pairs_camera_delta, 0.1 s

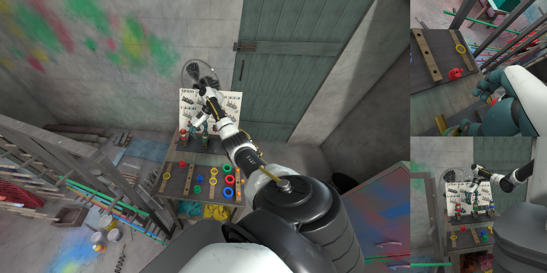R -32 -14 804, 1 70 71, -88 35 -33, 40, tips 22 21 124, 23 76 125, 6 77 126, -10 40 66, -21 39 60. Base. Head -40 45. Camera 1538, 0 -70 -71

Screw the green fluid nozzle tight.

position x=-4 y=-8 z=+8 rotation rx=+0.2 ry=-0.4 rz=-0.1 grip=-2 thumb thumb_x=-12 thumb_y=+2 thumb_z=-1 index index_x=+0 index_y=+0 index_z=+0 middle middle_x=+0 middle_y=+1 middle_z=+0 ring ring_x=+0 ring_y=+0 ring_z=+0 little little_x=+1 little_y=+0 little_z=+0 | base forward=+0 left=+0 turn_left=+0.0
